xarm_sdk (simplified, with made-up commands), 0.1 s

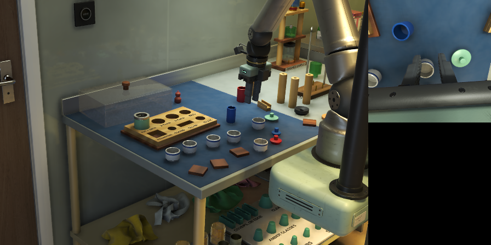R 494 -167 86, 6 0 -100, 0 -100 0, 28. Camera -627 1219 738, 66 -64 -39, -68 -73 3
arm.set_servo_cartesian([494.2, -167.0, 86.3, -179.9, -3.5, 0.2])
arm.set_gripper_position(215)

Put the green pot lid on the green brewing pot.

arm.set_servo_cartesian([474.9, -212.8, 74.3, -179.9, -1.5, 0.2])
